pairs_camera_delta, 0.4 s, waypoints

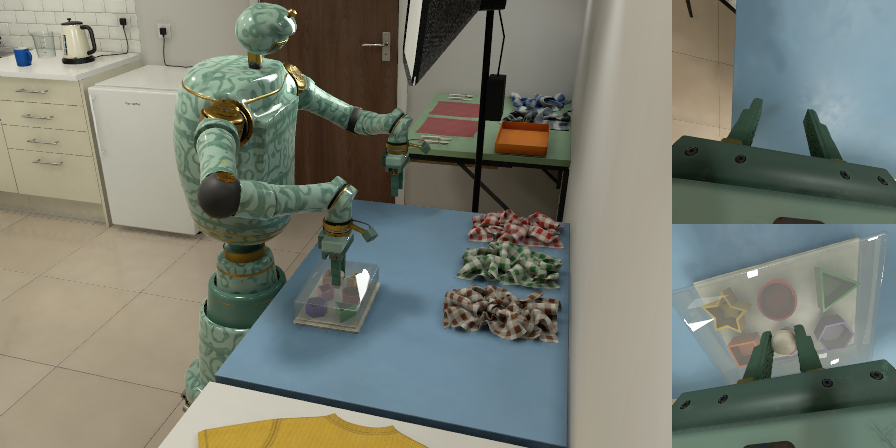R 6 126 1560, 1 90 43, -29 41 -86, 27. L 190 -110 2021, 3 91 42, -31 41 -86, 52. Base. Camera 1638, -2 -90 -43

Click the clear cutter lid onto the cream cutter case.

R: position x=+0 y=+6 z=+3 rotation rx=+0.0 ry=+0.0 rz=-0.1 grip=-19 | L: position x=+0 y=+0 z=+0 | base forward=+0 left=+0 turn_left=+0.0
